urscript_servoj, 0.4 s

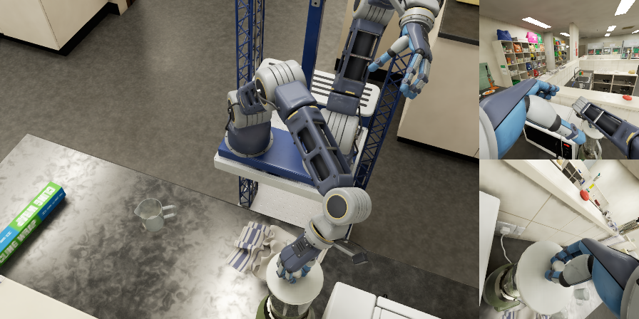R joints -39 32 5 71 140 -76 -83, 694 171 1296, 2 4 -100, 72 -69 -2, 14, tips 13 24 105, 18 50 106, 3 52 105, -11 46 102. L joints 2 -45 -17 100 4 56 36, 395 229 1638, 67 -41 -62, -67 -70 -25, 81, tips 13 10 103, 18 -89 104, 3 -89 105, -11 -90 102. Torso joints 695. Camera 1108 218 2234, -56 -24 -79, -38 92 -1
servoj([-0.6793, 0.5596, 0.0845, 1.2390, 2.4467, -1.3242, -1.4457]) # right
rq_move(210) # right
set_thumb([0.013, 0.024, 0.105]) # right
set_index([0.018, 0.050, 0.106]) # right
set_middle([0.003, 0.052, 0.105]) # right
set_ring([-0.011, 0.046, 0.102]) # right
servoj([0.0340, -0.7934, -0.2947, 1.7446, 0.0739, 0.9722, 0.6297]) # left
rq_move(0) # left
set_thumb([0.013, 0.010, 0.103]) # left
set_index([0.018, -0.089, 0.104]) # left
set_middle([0.003, -0.089, 0.105]) # left
set_ring([-0.011, -0.090, 0.102]) # left
set_torso([0.695])

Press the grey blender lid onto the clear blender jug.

servoj([-0.6761, 0.5592, 0.0890, 1.2283, 2.4520, -1.3352, -1.4551]) # right
rq_move(217) # right
set_thumb([0.013, 0.026, 0.105]) # right
set_index([0.018, 0.049, 0.105]) # right
